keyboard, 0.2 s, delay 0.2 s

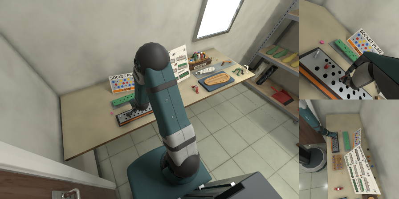R -111 755 497, -1 100 2, -46 -2 89, 1, tips 16 35 124, 16 57 125, 7 45 63. Base. Head -23 52. Camera 1621, 0 79 62, 100 0 0

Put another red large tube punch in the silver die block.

> d1 f5 x1
